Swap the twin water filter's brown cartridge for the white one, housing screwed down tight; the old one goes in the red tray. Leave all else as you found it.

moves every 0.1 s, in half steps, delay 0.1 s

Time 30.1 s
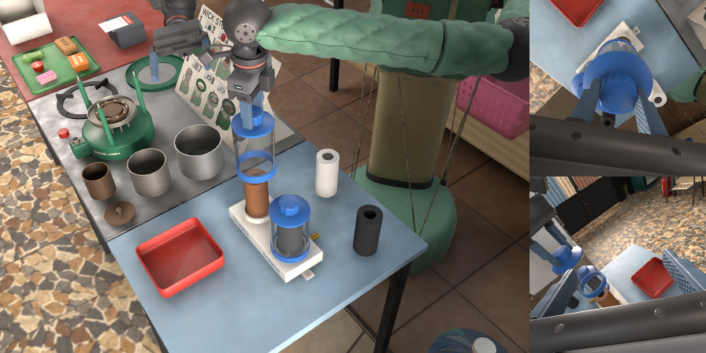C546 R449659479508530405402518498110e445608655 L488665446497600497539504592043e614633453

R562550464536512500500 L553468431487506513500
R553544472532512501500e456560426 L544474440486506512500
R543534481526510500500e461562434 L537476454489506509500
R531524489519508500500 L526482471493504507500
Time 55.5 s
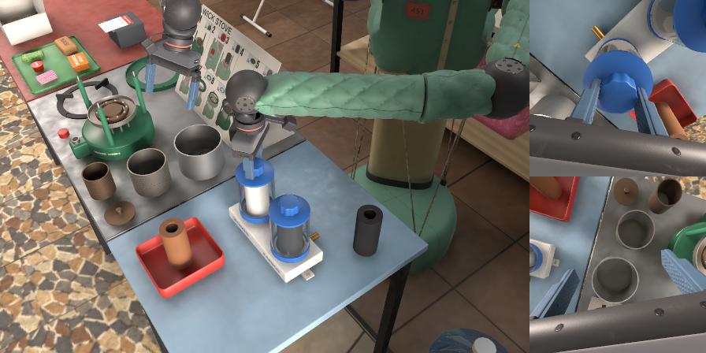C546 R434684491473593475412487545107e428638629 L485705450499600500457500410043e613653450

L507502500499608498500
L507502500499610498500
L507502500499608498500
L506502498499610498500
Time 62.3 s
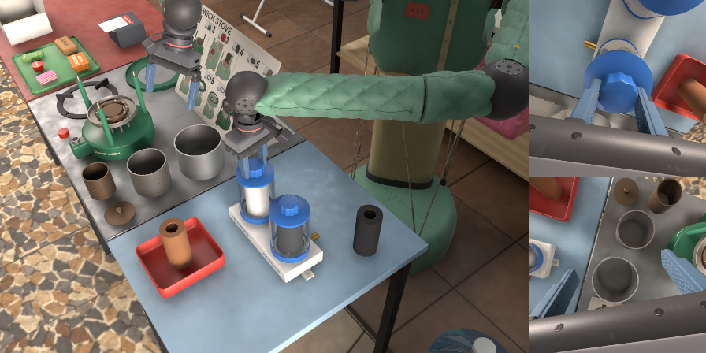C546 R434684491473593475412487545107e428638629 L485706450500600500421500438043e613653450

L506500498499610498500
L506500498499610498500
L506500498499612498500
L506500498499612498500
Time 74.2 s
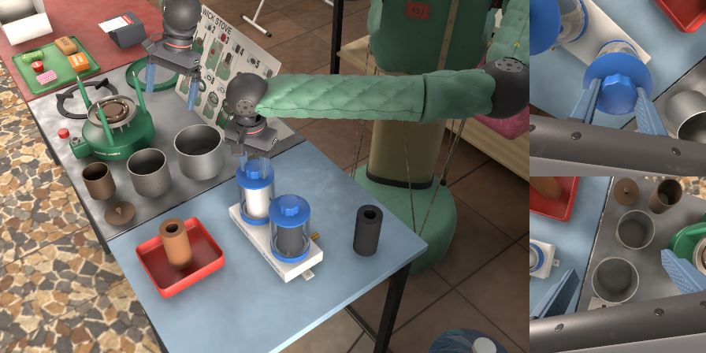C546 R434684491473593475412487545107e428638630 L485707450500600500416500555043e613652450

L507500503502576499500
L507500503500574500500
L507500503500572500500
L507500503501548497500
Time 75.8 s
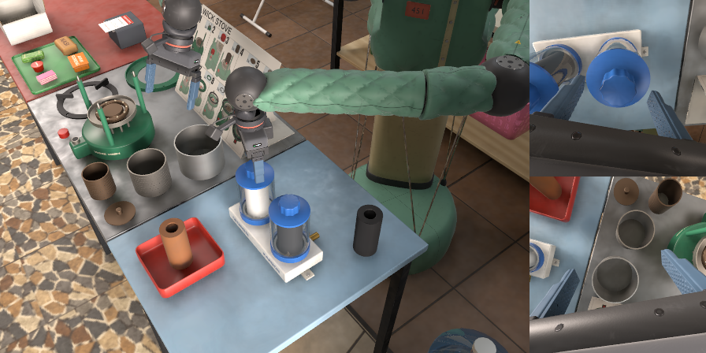C546 R434684491473593475412487545107e428638630 L485702450500600500474500597082e613650450

L504424502492482520500
L511430505489476527513
L529432515489470534500
L544434526488466537505e571490473
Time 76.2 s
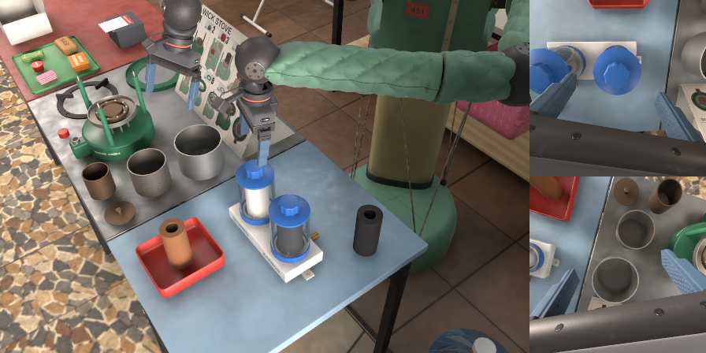C546 R434684491473593475412487545107e428638629 L486687450487599493462501593105e620643448

L544446526489472531500
L530464521493482522500
L515480512497490509500
hold
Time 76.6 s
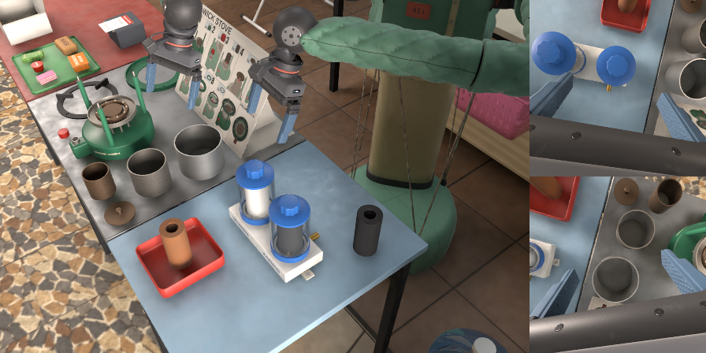C546 R435683491473593475412487545107e428639630 L493676454468593481445498583110e635639443

L503498501500500500500
hold
hold
hold
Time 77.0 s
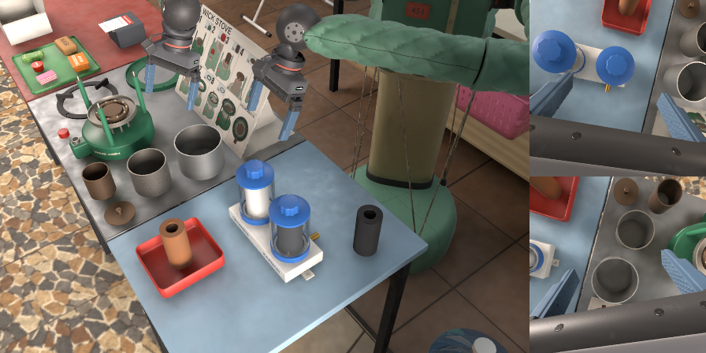C546 R434684491473593475412487545107e428639629 L493676455467592480444498582110e636639442

hold
hold
hold
hold
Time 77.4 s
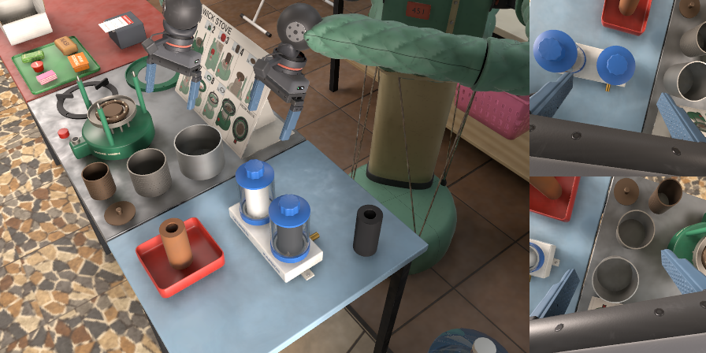C546 R434684491473593475412487545107e428639630 L494676455467592480444497583110e636639442

hold
hold
hold
hold
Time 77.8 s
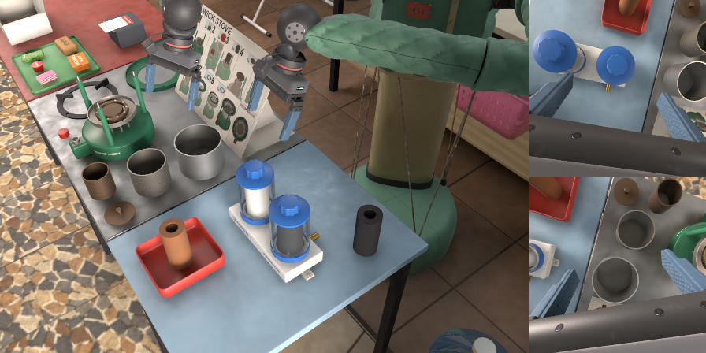C546 R434684491473593475412487545107e428638630 L494676455467592480444497583110e636639442

hold
hold
hold
hold
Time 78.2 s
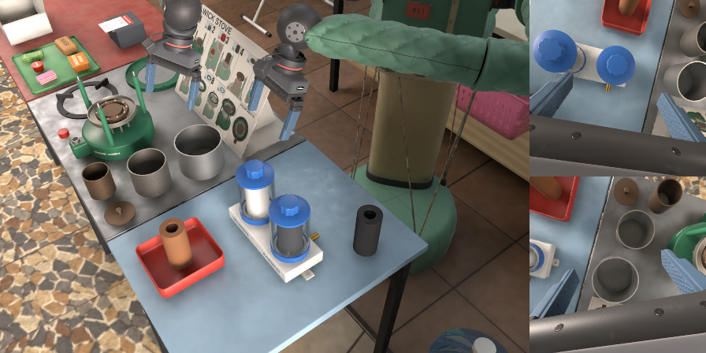C546 R434684491473593475412487545107e428639630 L494676455467592480444497583110e636639442

done
